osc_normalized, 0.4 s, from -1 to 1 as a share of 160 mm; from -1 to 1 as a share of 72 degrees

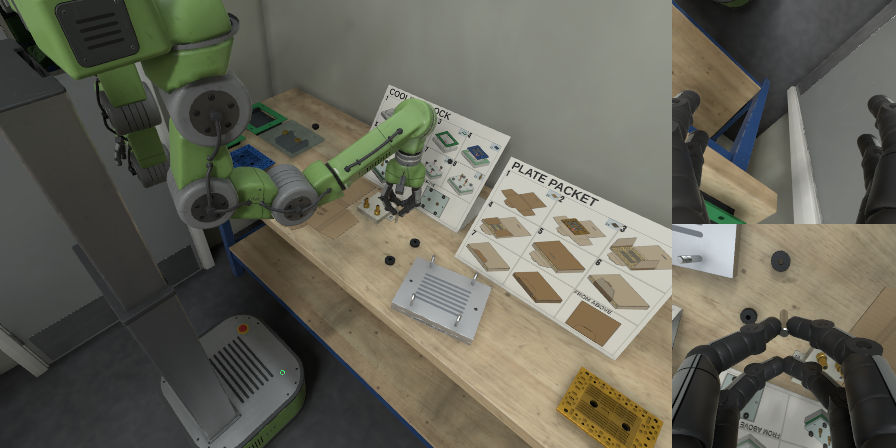R 471 -309 158, 0 1 -100, -49 87 1, 2, tips 18 -9 146, 18 10 146, -18 4 146, -18 -6 146. L 133 489 65, 0 0 -100, -70 71 0, 126, tips 18 74 147, 18 -74 147, -18 -74 147, -18 74 147. Base. Camera -157 -712 832, 49 50 -71, 71 -70 0

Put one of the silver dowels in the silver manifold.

[-0.280, -0.477, -0.078, 0.000, 0.000, 0.000, 1.00, 0.000, 0.000, 0.000, 0.000, 0.000, 0.000, 0.000, 0.000, 0.000, 0.000, 0.000, 0.000, 0.000, 0.000, 0.000, 0.000, 0.000, 0.000, -1.00, 0.000, 0.000, 0.000, 0.000, 0.000, 0.000, 0.000, 0.000, 0.000, 0.000, 0.000, 0.000, 0.000, 0.000, 0.000]
